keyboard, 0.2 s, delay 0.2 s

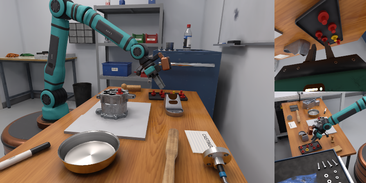R 138 215 891, 55 81 -20, 34 0 94, 28. Camera 287, 0 27 96, 100 -1 0

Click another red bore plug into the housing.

> d4 f17 s2
